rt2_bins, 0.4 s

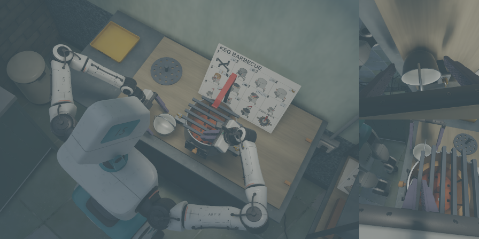R 426 -147 244, -9 56 -82, 99 16 0, 12. L 397 97 68, 9 -56 -82, 99 16 0, 128. Base. Camera -79 -371 1683, 31 23 -92, 65 -76 3

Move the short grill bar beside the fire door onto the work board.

0 140 102 154 128 128 118 255 125 150 166 128 128 128 0 128 128 128
